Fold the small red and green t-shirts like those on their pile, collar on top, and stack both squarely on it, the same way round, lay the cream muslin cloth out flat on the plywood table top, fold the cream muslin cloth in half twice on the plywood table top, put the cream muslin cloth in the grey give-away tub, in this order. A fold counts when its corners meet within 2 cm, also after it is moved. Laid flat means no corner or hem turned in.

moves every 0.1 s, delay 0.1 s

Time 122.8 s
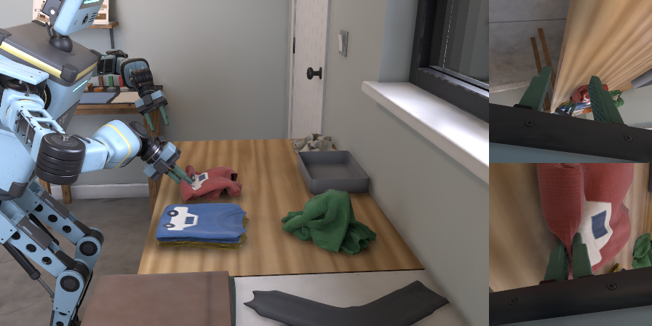C522 R458649575571570504570429505007e395600500 L421633675537574445591458505049e360588771

Re497506499
hold
hold
hold
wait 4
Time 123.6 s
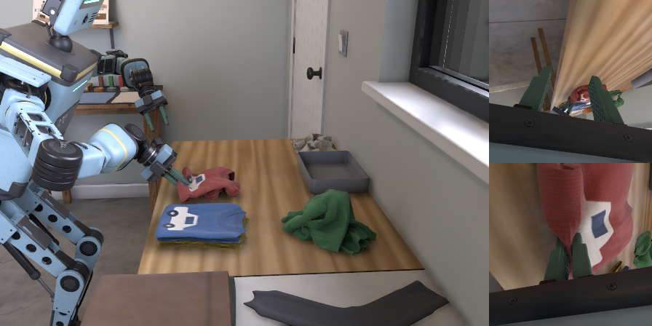C522 R457649575572570504570428504007e394602500 L421633675537574445591458505049e360588771

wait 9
B491500500
B475500500
B460500500
B452500500
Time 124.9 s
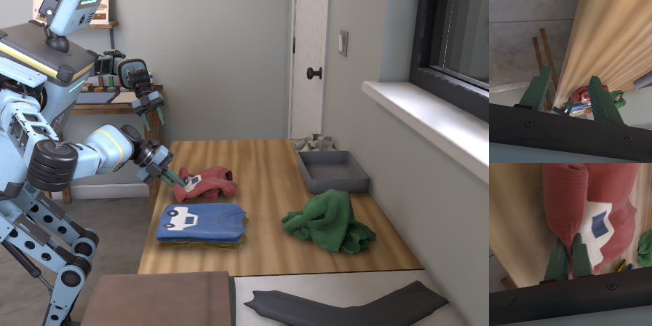C522 R449650574571570504570428504007e385602499 L413634675537574445591459505049e350588770

B453500500
B462500501
B478500501
hold
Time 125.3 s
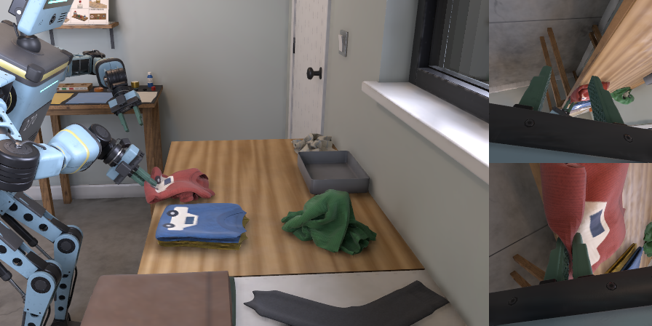C522 R431649573572569504569428504007e369602498 L394633674538574445590458506049e334588769

hold
hold
hold
hold
